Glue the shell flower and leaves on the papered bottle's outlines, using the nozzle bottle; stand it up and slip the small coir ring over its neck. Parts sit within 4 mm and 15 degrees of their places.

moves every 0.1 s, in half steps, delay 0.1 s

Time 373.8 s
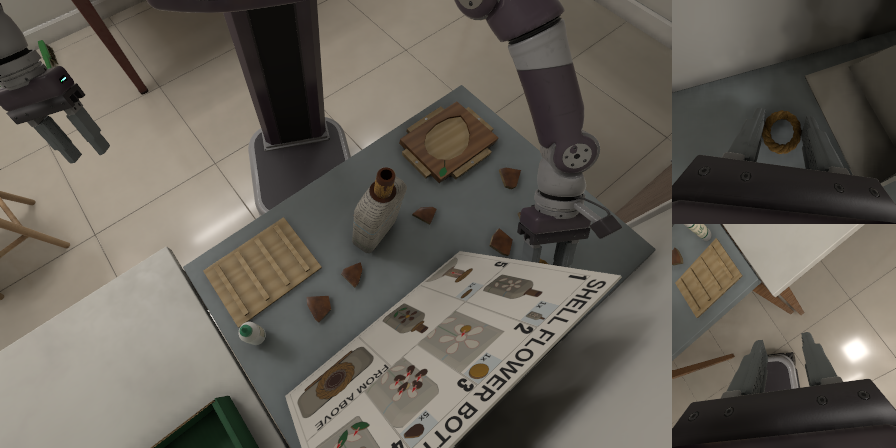C568 R394632338523590462403517481044e395516384 L593663293508576436401500488047e553581378

L469398521
L461398521502500502500
L455400524502498502500
L449402525
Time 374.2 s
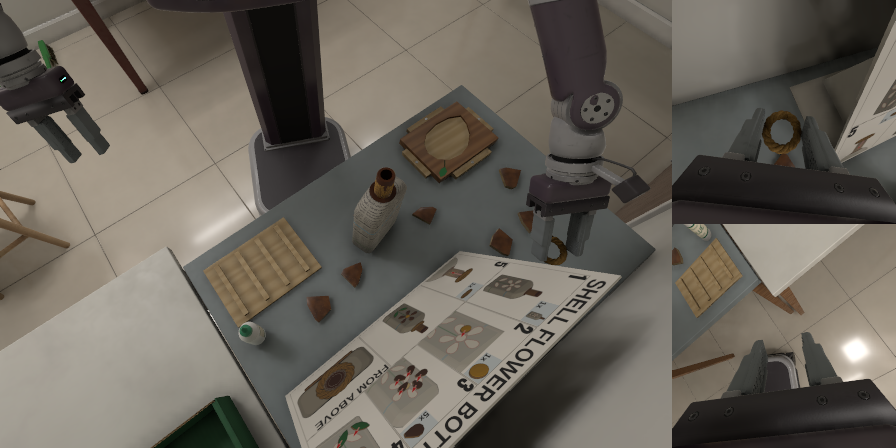C568 R394632338523590462403517481044e395516384 L587641296510576435401501486047e549559381

L445404525502498502500
L440408528502496502500
L434414531
L431418534500496500500
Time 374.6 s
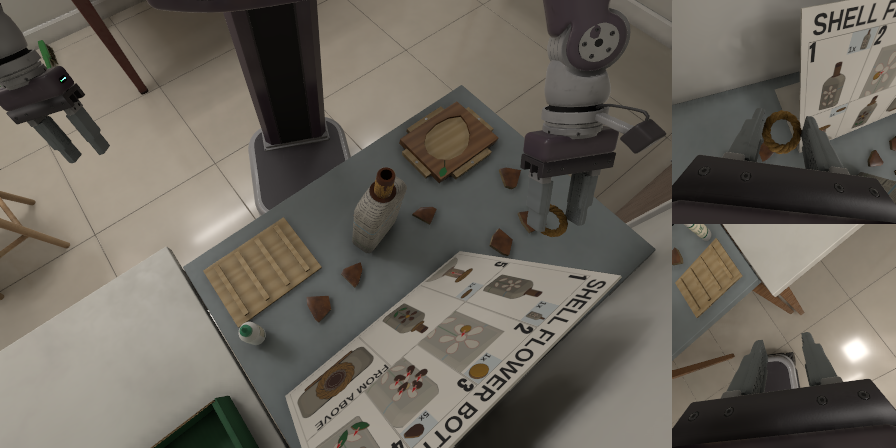C568 R394632338523590462403517481044e395516384 L576621301511576436401501484047e540538388

L427424535500496502500
L421430538502496502500
L417436538502496502500
L412444541502496502500
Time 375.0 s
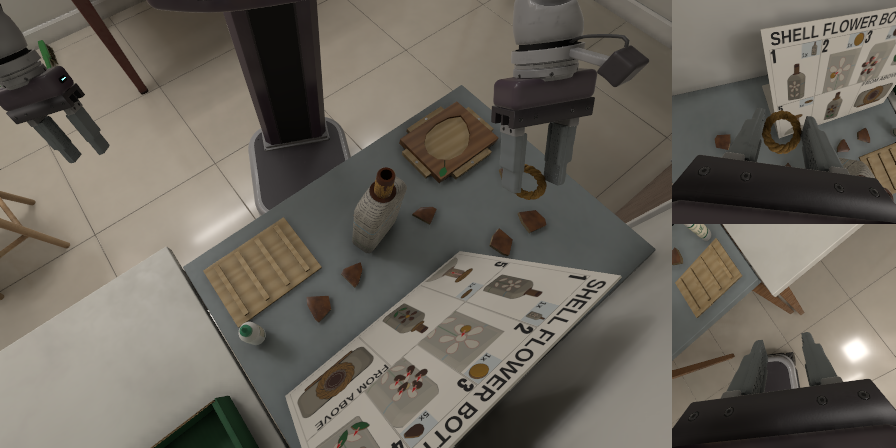C568 R394632338523590462403517481044e395516384 L561605308513576436402500480047e530521396

L408454544502496502500
L404468545500494502500
L402482545500494502500
L402506545502494502500
